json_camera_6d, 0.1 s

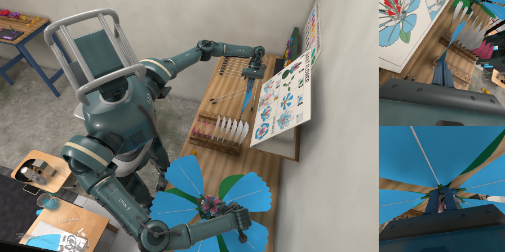R 131 383 910, -22 33 92, -75 55 -37, 16. L 337 -199 1189, -15 96 25, -99 -13 -9, 2. Base. Camera 1877, -3 -59 -81
{"right": {"position": [0.131, 0.383, 0.910], "rotation": [0.624, 0.771, -0.126, -0.750, 0.546, -0.373], "gripper": 0.016}, "left": {"position": [0.337, -0.199, 1.189], "rotation": [0.051, 0.260, -0.964, -0.988, -0.131, -0.087], "gripper": 0.002}, "base": [0.000, 0.000, 0.000]}

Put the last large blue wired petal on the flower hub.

{"right": {"position": [0.133, 0.372, 0.894], "rotation": [0.637, 0.761, -0.124, -0.738, 0.556, -0.381], "gripper": 0.016}, "left": {"position": [0.330, -0.212, 1.174], "rotation": [0.043, 0.254, -0.966, -0.989, -0.124, -0.077], "gripper": 0.000}, "base": [0.000, 0.000, 0.000]}
